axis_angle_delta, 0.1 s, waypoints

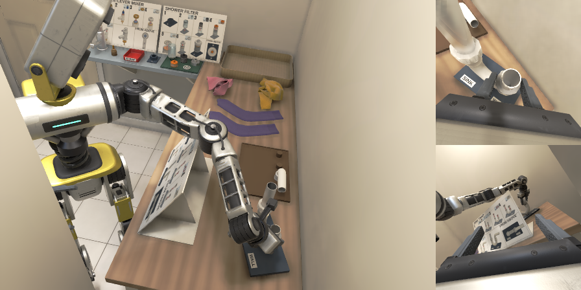R 216 -59 136, 46 85 26, 85 -34 -41, 110. L 577 443 137, -5 69 -73, 100 8 0, 50. Base. Camera 878 -15 923, -61 43 -67, 50 86 10

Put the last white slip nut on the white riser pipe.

right position: 0.0 -0.1 0.0; rotation: -0.53 0.08 0.85 0.3
left position: 0.0 0.0 0.0; rotation: 0.00 0.00 -1.00 12.0; gripper: 4.0
base: 0.0 0.0 0.0
